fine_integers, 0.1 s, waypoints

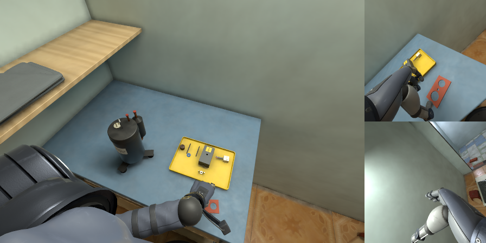R 428 -343 1634, 94 33 -6, 31 -93 -20, 96, tips 15 -12 123, 21 106 124, 4 106 125, -13 107 122, -28 104 102. L 335 70 883, 0 -1 -100, -100 0 0, 37, tips 15 -11 113, 15 -82 114, 6 -44 74, -10 -40 66, -21 -40 59. Base. Head 31 50. Camera 117 40 1598, 55 33 -76, 51 -86 0
42813,-34262,163379,-20459,-1316,-18656,9600,1495,-1204,12306,2111,10565,12424,395,10633,12532,-1255,10668,12163,-2814,10436,10223,33451,7011,88331,22123,-22179,37,3683,1523,-1121,11306,1492,-8225,11385,600,-4384,7405,-1002,-4031,6573,-2109,-3956,5931,0,0,0,5392,8691

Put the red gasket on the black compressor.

42782,-34203,163307,-20456,-1321,-18658,9600,1492,-1200,12307,2112,10562,12425,393,10631,12533,-1256,10666,12164,-2815,10434,10224,33031,7342,88724,25570,-18288,-42,3621,1533,-1129,11275,1491,-8237,11388,601,-4394,7334,-1006,-4037,6590,-2077,-3958,5930,22,1,13,5370,8686
